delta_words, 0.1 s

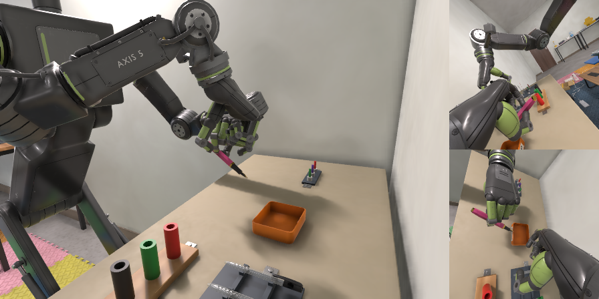R -6 139 457, -24 96 -13, 86 27 43, 33, tips 15 14 109, 16 81 110, 6 43 74, -10 40 66, -21 39 60. L -24 178 577, -31 81 -49, 31 57 76, 5, tips 18 -29 107, 19 -55 108, 7 -44 65, -10 -42 58, -22 -41 53. Base. Camera 1087, -1 27 96, 100 4 0

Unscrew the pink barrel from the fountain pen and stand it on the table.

R right 0t500500500i500500500m500500500r500500500l500500500 L left 15 up 1 near 14 tipnear 9 cw 8 tipright 4 close 3t500498499i501504498m500500501r500500501l500500500 B500500500
